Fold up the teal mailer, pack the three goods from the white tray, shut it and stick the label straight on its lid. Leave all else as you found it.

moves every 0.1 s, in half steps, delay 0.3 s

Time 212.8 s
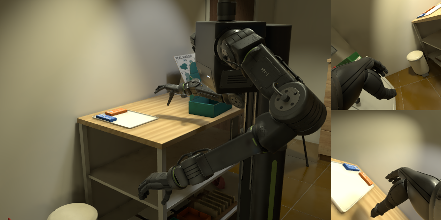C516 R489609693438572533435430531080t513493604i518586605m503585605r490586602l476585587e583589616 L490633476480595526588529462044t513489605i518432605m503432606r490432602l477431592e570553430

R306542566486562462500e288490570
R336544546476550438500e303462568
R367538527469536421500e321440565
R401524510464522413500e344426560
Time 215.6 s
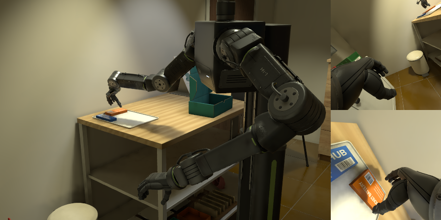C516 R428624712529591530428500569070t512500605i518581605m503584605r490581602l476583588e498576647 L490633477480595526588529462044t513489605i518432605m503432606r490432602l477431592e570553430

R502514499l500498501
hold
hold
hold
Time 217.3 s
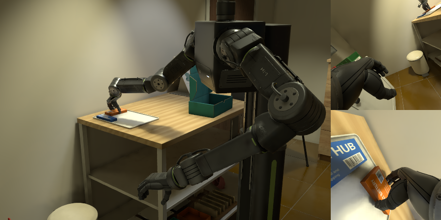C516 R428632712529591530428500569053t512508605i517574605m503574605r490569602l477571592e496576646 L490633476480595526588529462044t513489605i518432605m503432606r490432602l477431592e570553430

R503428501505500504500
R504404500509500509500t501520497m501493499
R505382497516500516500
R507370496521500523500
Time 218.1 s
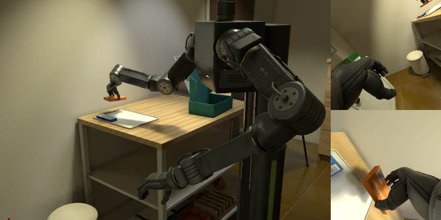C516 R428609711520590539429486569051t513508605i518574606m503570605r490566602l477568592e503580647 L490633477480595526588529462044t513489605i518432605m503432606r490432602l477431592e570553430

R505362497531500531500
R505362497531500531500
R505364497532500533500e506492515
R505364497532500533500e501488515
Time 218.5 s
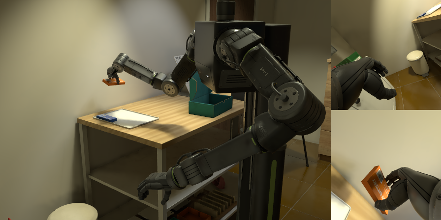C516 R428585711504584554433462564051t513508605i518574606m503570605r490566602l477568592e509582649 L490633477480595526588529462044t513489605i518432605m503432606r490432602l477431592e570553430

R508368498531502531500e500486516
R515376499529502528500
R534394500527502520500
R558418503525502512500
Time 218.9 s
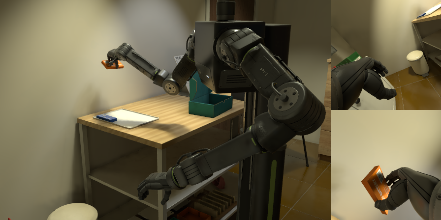C516 R428562711490572569443439555051t513508605i518574606m503570605r490566602l477568592e510581651 L490633477480595526588529462044t513489605i518432605m503432606r490432602l477431592e570553430

R589450504521502500500
R614476509516504491500
R628492510515506485500
R635498511513506482500e602524504
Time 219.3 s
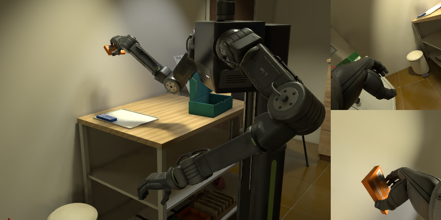C516 R434544712483559579451426545051t513508605i518574606m503570605r490566602l477568592e512580653 L489633477480595526588529462044t513489605i518432605m503432606r490432602l477431592e570553430

R637500510512506480500e606522499
R637502510512508480500e608518494
R637502510512508480500e607516483
R637502510512508480500e610512477
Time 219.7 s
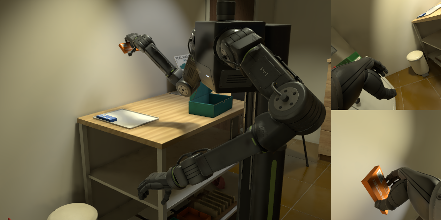C516 R456542713489553584446426540051t513508605i518574606m503570605r490566602l477568592e526584654 L490633477480595526588529462044t513489605i518432605m503432606r490432602l477431592e570553430

R638502511512508480500e612508471
R640502511512508480500e613502466
R638502511510508476500e614494463
R638502511507510476500e615484460
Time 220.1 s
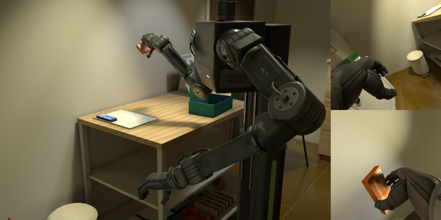C516 R479542715498548588439430536051t513508605i518574606m503570605r490566602l477568592e545587652 L490633477480595526588529462044t513489605i518432605m503432606r490432602l477431592e570553430

R638502511505510472500
R638502511503510471500
R637502510503510471500
R635500511503510471500
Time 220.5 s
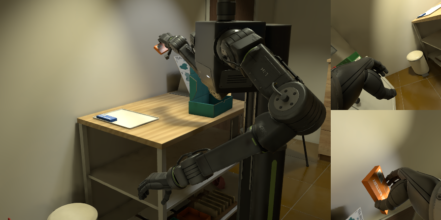C516 R502542716507542590432436535051t513508605i518574606m503570605r490566602l477568592e565586646 L490633477480595526588529462044t513489605i518432605m503432606r490432602l477431592e570553430

R635500511503510471500e595456432
R635500511503510471500e569472431
R635500511503510471500e543492429
R631502511503510471500e526504434
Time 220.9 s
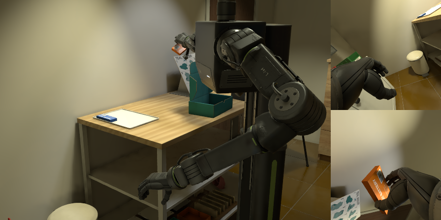C516 R526542718518538591424448538051t513508605i518574606m503570605r490566602l477568592e584580637 L490633477480595526588529462044t513489605i518432605m503432606r490432602l477431592e570553430

R622512511499508473500e516504441
R608524510493508479500t500520498i499488499e510506451
R582548508483506486500e494516464
R553570505474504494500e478530480
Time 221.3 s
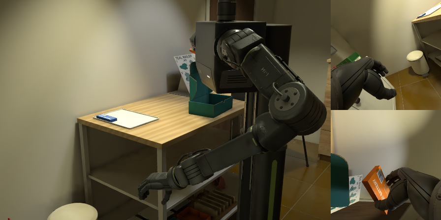C516 R549542720529533590418461541051t513508605i518574606m503570605r490566602l477568592e594577625 L490633476480595526588529462044t513489605i518432605m503432606r490432602l477431592e570553430

R525594505463502499500e468536492
R509608504457500505500e476526497
R502616504452500508500e487512500
R500618504453500510500
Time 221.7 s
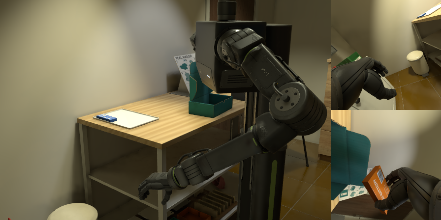C516 R563551720534540585416472547051t513508605i518573605m503570605r490566602l477568592e594579618 L490633476480595526588529462044t513489605i518432605m503432606r490432602l477431592e570553430

R500618504453502510500
R500618504453502510500
R499618503451500511500
R500616504453500510500
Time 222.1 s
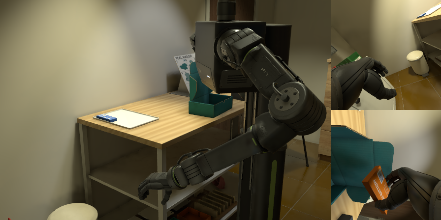C516 R564572721532562571417482553051t513508605i518573605m503570605r490566602l477568592e591582617 L490633476480595526588529462044t513489605i518432605m503432606r490432602l477431592e570553430

R500610504455500509500e491502525
R500600504461500508500
R497576504469500506500
R498554501478500505500
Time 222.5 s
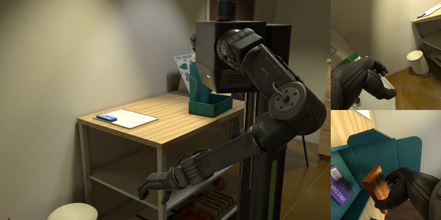C516 R564593721528581551418492557051t513508605i518573605m503570605r490566602l477568592e591582620 L490633476480595526588529462044t513489605i518432605m503432606r490432602l477431592e570553430

R498528501488500502500
hold
hold
hold
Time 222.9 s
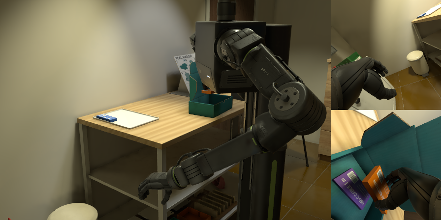C516 R564606721524590536418499558051t512508605i518573605m503570605r490566602l477568592e589582624 L490633477480595526588529462044t513489605i518432605m503432606r490432602l477431592e570553430

hold
hold
hold
R497500499
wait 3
R500520500
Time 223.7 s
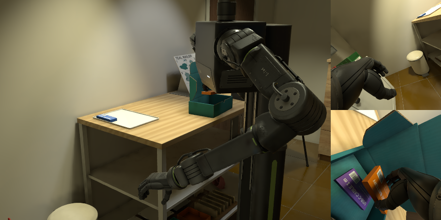C516 R564607721524591535418500558051t512508605i518573605m503570605r490566602l477568592e589582624 L490633477480595526588529462044t513489605i518432605m503432606r490432602l477431592e570553430

R500542500
R500574500
R498592501
R497590499
R497574499e475520491
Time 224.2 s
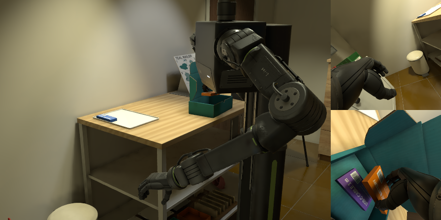C516 R564610721525591534418500558051t512508605i518573605m503570605r490566602l477568592e588583624 L490633476480595526588529462044t513489605i518432605m503432606r490432602l477431592e570553430

R499548498
R499528498
R500514500
R500508500
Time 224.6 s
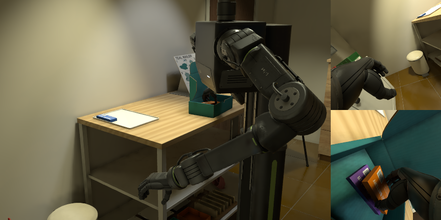C516 R563625721525591534418500558051t512508605i518573605m503570605r490566602l477568592e584587622 L490633477480595526588529462044t513489605i518432605m503432606r490432602l477431592e570553430

Ri498488499m502492499
hold
hold
Rt500510499i500494500m501496500
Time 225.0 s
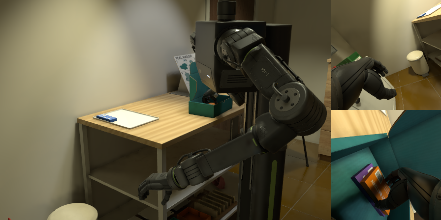C516 R563627721524590536418499558051t512508605i517573605m503571605r490566602l477568592e583588621 L490633476480595526588529462044t513489605i518432605m503432606r490432602l477431592e570553430

R500504500t500501500i501500500m500500501
R500502500t500499500i500501500m500501500r500501500l500501500
R501494502t500499500i500502500m500502500r500502500l500502500
R501472502t500498500i500502500m500503500r500503500l500503500
R499446503t500498500i500503500m500504500r500504500l500504500
R498426501t500494500i500505500m500507500r500510500l500507499
R500422500i500503500m501506501r500510500l500507499
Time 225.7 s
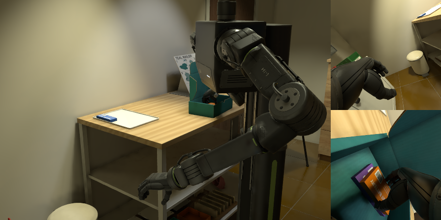C516 R563627721524590535418499558054t512506605i517575605m502571604r490567602l477569592e583588621 L490633476480595526588529462044t513489605i518432605m503432606r490432602l477431592e570553430

R499444498i500501500
R500470500l500504499
hold
hold
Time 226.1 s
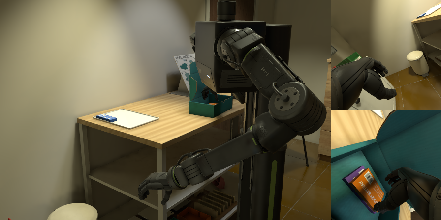C516 R563617721525591535418500558065t512501605i517580605m502578605r490576603l477577591e586585622 L490633476480595526588529462044t513489605i518432605m503432606r490432602l477431592e570553430

R498500501
Re493508499
Re473522501
Re451538502
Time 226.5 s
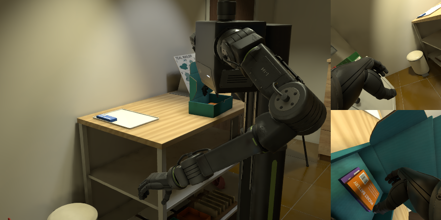C516 R564613721524591534418500558067t512500605i517579605m503579605r490579602l477580590e587584623 L490633476480595526588529462044t513489605i518432605m503432606r490432602l477431592e570553430

R498500501e436546503
Re434542504
hold
hold
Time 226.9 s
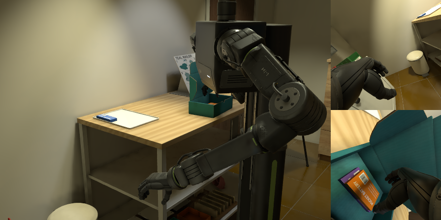C516 R563613721524591535418500558067t512500605i517579605m503579605r490579602l477580590e584587623 L490633476480595526588529462044t513489605i518432605m503432606r490432602l477431592e570553430

hold
hold
R500486500506500499500
R499468498512500498500
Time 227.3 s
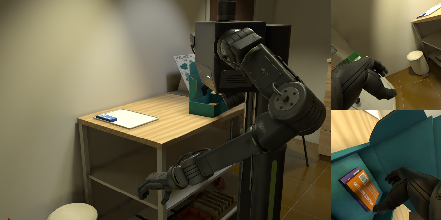C516 R563613721524591535418500558067t512500605i517579605m503579605r490579602l477580590e576592624 L490633476480595526588529462044t513489605i518432605m503432606r490432602l477431592e570553430

R498438496523500497500e499506482
R498414496533500494500e499506478
R498394496541500491500e500506475
R500384496547500490500e502504478
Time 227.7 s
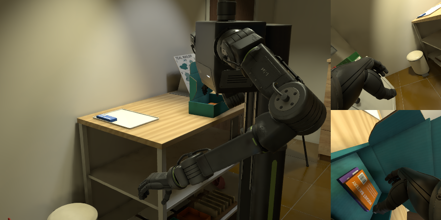C516 R563611721525589537418499558067t512500605i517579605m503579605r490579602l477580590e576592623 L490633477480595526588529462044t513489605i518432605m503432606r490432602l477431592e570553430

R500378496549500489500e503504480
R500378496549500489500e502502487
R498376496549500489500e502500492
R499378498549500489500e502498499
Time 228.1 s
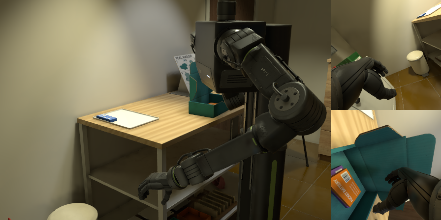C516 R563594721529578555418490557067t512500605i517579605m503579605r490579602l477580590e576593619 L490633476480595526588529462044t513489605i518432605m503432606r490432602l477431592e570553430

R499378498550500491500e502498504
R496382497547498490500e502498508
R484392495544496492500
R465410490537490493500
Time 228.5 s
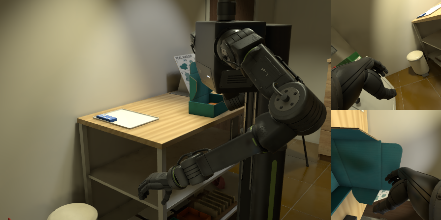C516 R563573720533558575417479552067t512500605i517579605m503579605r490579602l477580590e576593618 L490633476480595526588529462044t513489605i518432605m503432606r490432602l477431592e570553430

R434438483527482495500
R407466475516472496500
R385486469507466496500e489504506
R374496466504462498500e484506509
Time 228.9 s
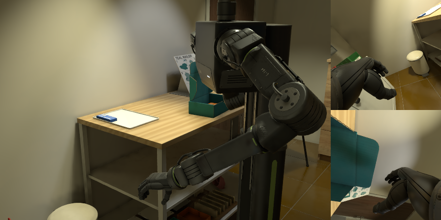C516 R561553720533535587415471544067t512500605i517579605m503579605r490579602l477580590e576593619 L490633476480595526588529462044t513489605i518432605m503432606r490432602l477431592e570553430

R369498464501462497500e481506515
R367500465501460497500e482504521
R367500465499460498500
R368502467499460498500
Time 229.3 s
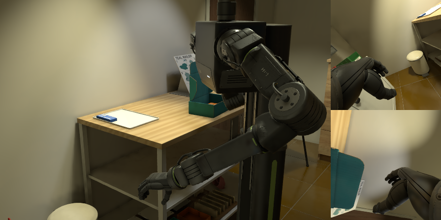C516 R543549715518528594408471526067t512500605i517579605m503579605r490579602l477580590e575593620 L490633476480595526588529462044t513489605i518432605m503432606r490432602l477431592e570553430

R368502467499460498500
R367502465501460497500e472498545
R367502465501460497500e465496549
R367500465501460497500e461494553
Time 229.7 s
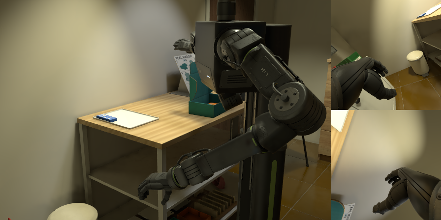C516 R520548709497527596404472505067t512500605i517579605m503579605r490579602l477580590e571594624 L490633476480595526588529462044t513489605i518432605m503432606r490432602l477431592e570553430

R366500468500460496500e458490557
R366502468502460495500e456488558
R368502467503462494500
R367502465503462494500
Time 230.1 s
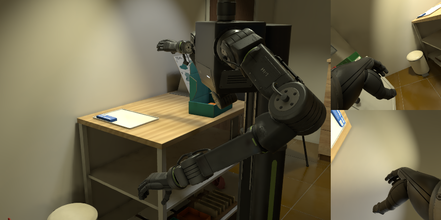C516 R497548703477527593405474484067t512500605i517579605m503579605r490579602l477580590e566594632 L490633476480595526588529462044t513489605i518432605m503432606r490432602l477431592e570553430

R367500465503462494500
R367500465504462495500
R368502467506462494500e439468563
R368500467506462494500e433464561
